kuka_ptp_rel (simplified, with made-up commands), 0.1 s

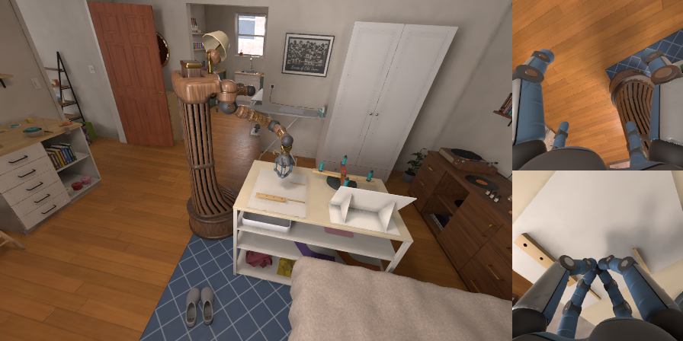R joints -5 64 95 119 -66 -99 -83, 348 -625 925, 0 0 -100, 86 -51 0, 12, tips 0 -16 179, 15 0 179, 0 16 179, -17 0 178. L joints 6 86 86 129 -90 -95 27, 250 664 1078, 0 0 -100, 95 -31 0, 195, tips 0 110 179, 110 0 179, 0 -110 179, -110 0 179. Torso joints 368. Base. Camera -456 -1722 1790, 40 75 -53, 90 -44 6

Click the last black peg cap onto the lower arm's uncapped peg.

R: PTP_REL {A1 -0.03, A2 -0.39, A3 0.54, A4 -0.24, A5 0.61, A6 0.34, A7 0.10}
R: GRIP(0.0)
